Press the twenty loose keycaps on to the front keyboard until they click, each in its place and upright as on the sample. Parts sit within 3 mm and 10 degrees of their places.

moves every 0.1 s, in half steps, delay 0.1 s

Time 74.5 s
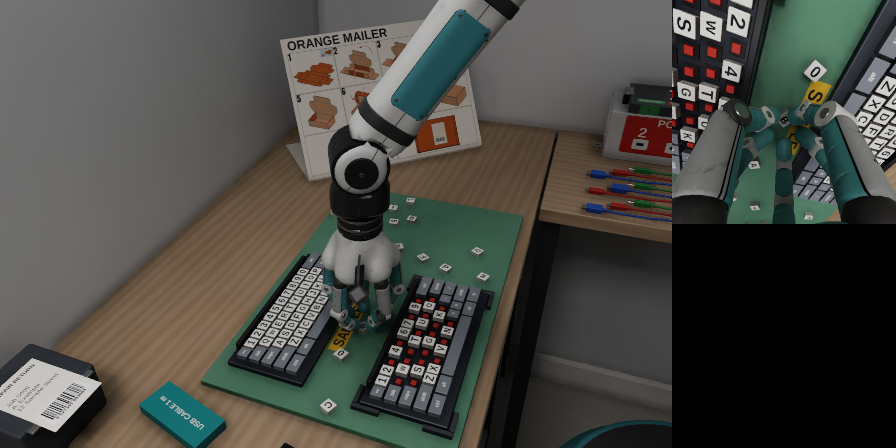C534 R508647407500600500448500586024t500480646i519494646m512516646r489516646l482494646e577509412

hold
hold
hold
R504498500500496500500
R504502498
R504510498500496500500
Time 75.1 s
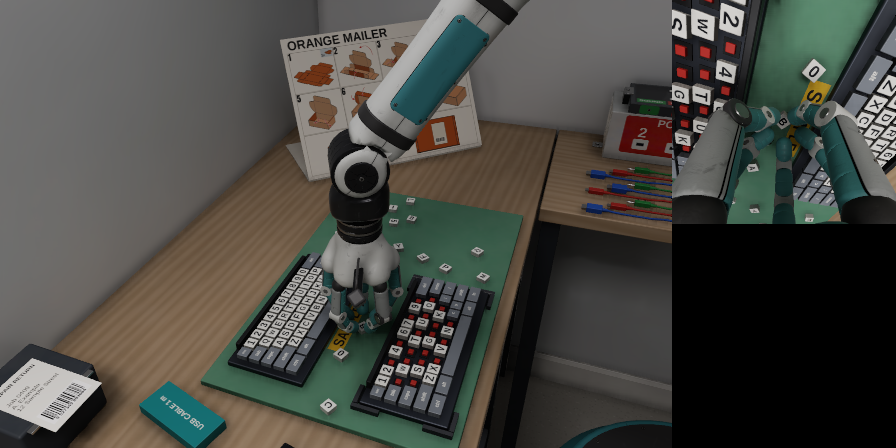C534 R508648407500600500447500585024t500480646i519494646m512516646r489516646l482494646e577510412

R504518500
R503512501
R503504501
hold
Ri501500501
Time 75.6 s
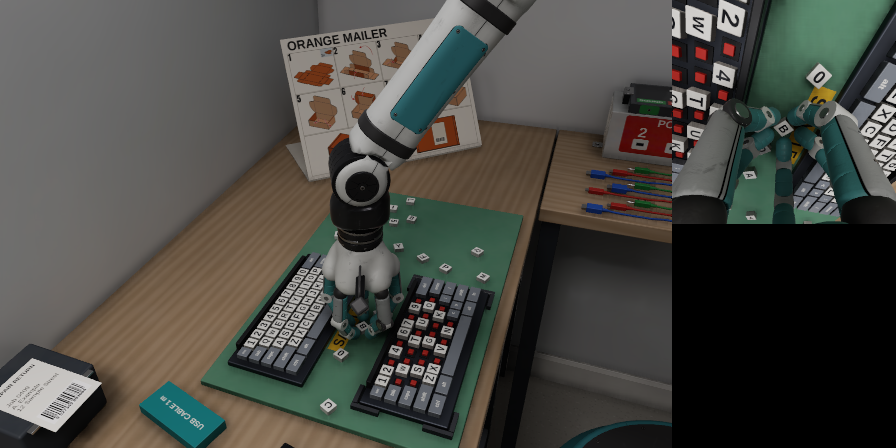C534 R508651407500600500446500584023t500480646i518494646m511516646r488516646l482494646e576512412

Rt500501501i500500501m500500501r501500501l501500501
Rt500504501i496501501m498497501r503497501l504501501
Rl504501500
Rt500502499i497501499m498498499r502498499l503501499
Rt500502499i497501499m498497499r503497499l503501499
Rt500502499r503497499
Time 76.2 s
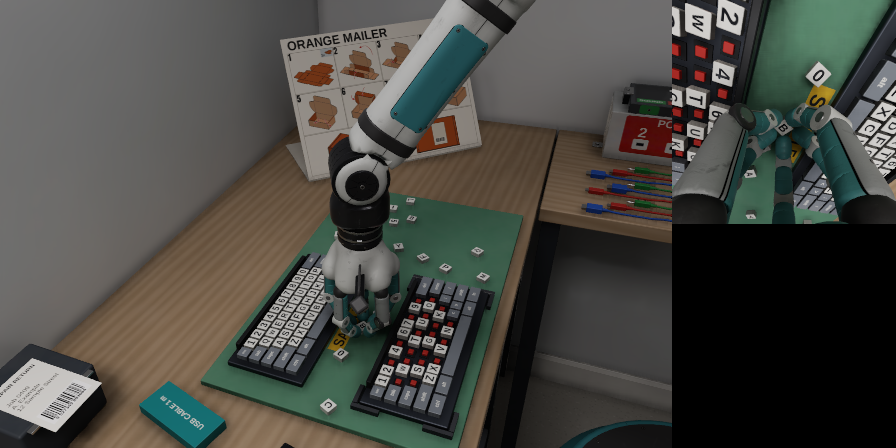C534 R508650407500600501446499584017t500484647i515495647m509513647r489513647l485495647e576512412

Ri498501499r503497499
hold
hold
Rm499498499
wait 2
R504502498
R504492498
R504480500
R504466500498502501500
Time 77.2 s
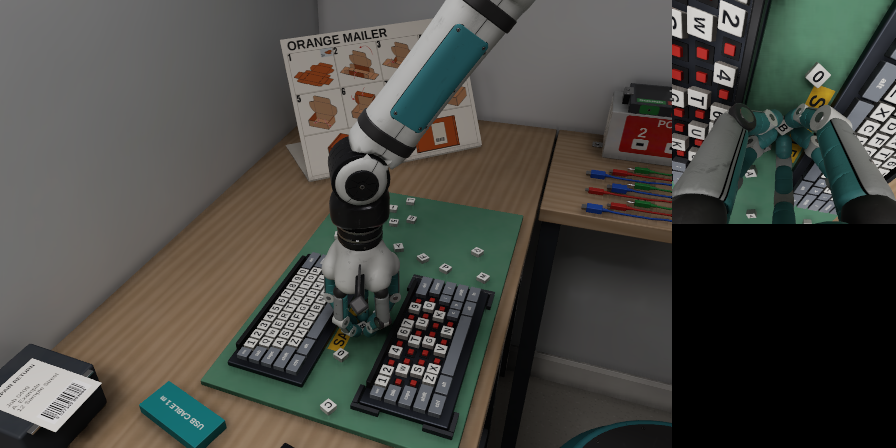C534 R508648407500600500446500584016t500484647i515495647m509513647r490513647l485495647e577510412

R509458500500506500500
R520466494500518500500
R532478488500530500500
R549488482500546500500
R562494480500560500500
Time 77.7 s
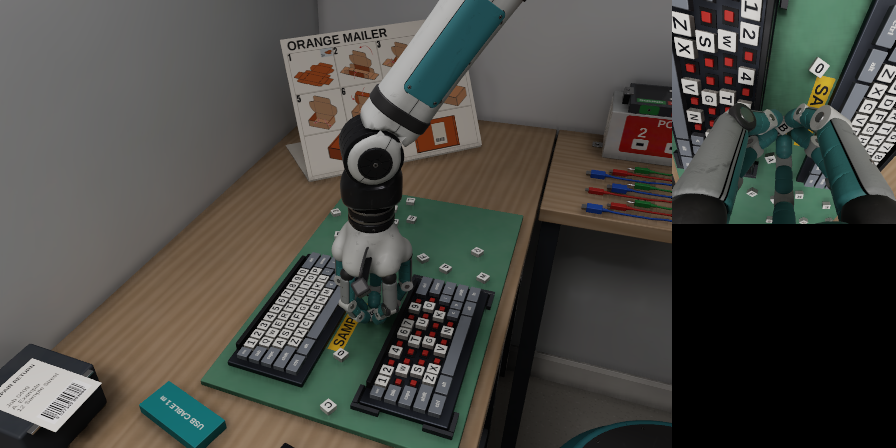C534 R516642404500600500472500596016t500484647i515495647m509513647r491513647l485496647e580501410

R569498476500566500500
R570500475500566500500
R567500477500564500500
R562502480500560500500
R547504482500546500500
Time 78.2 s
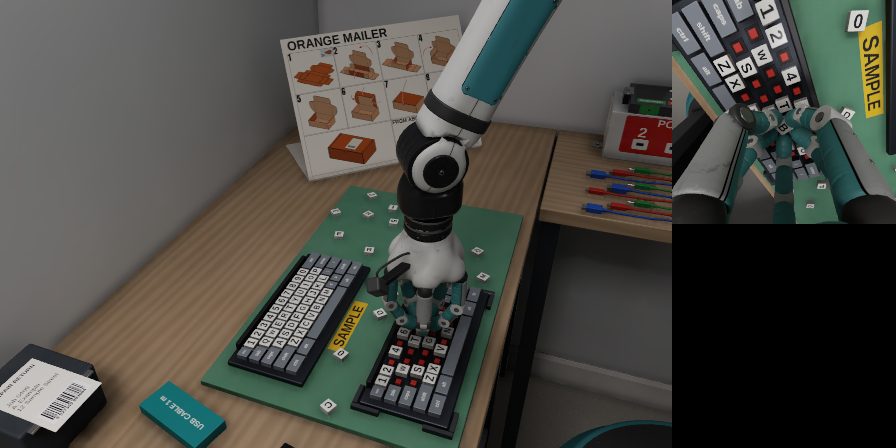C534 R533643397500600500529500596016t500484647i515495647m509513647r491513647l485496647e584493406

R533504490499532498500
R518502495499516498500
R508502498500506500500
hold
hold
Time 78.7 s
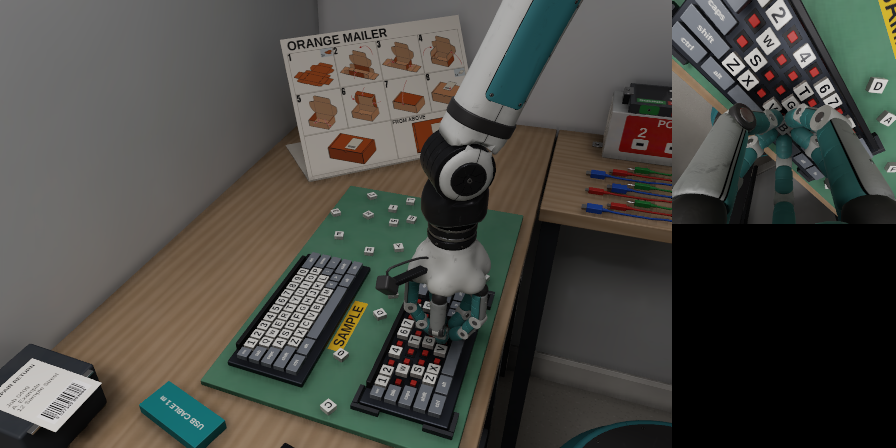C534 R536644396500600500539500592016t500484647i515495647m509513647r491513647l485496647e585492405

hold
R503504501500504500500
R504510500500510500500
R504510500
R503506501
hold
